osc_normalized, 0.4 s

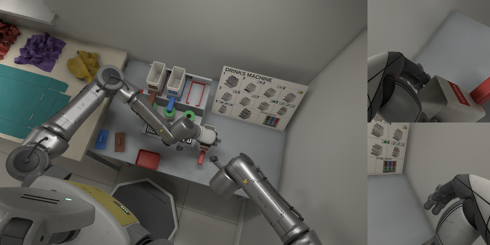R 475 -331 342, 0 0 -100, 82 -57 0, 66, tips 12 9 134, 26 92 136, 7 92 135, -11 43 71. L 568 -140 169, 25 8 -96, -30 95 0, 49, tips 13 -17 134, 26 -83 135, 7 -83 135, -11 -44 64. Base. Camera 259 -214 1271, 27 18 -94, 55 -83 0

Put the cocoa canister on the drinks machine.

[0.000, 0.000, 0.000, 0.000, 0.000, 0.000, -0.28, 0.000, 0.000, 0.000, 0.000, 0.000, 0.000, 0.000, 0.000, 0.000, 0.000, 0.000, 0.000, 0.018, 0.018, 0.586, 0.000, 0.000, 0.000, 0.33, 0.000, 0.000, 0.000, 0.000, 0.000, 0.000, 0.000, 0.000, 0.000, 0.000, -0.004, -0.012, 0.000, 0.000, 0.000]
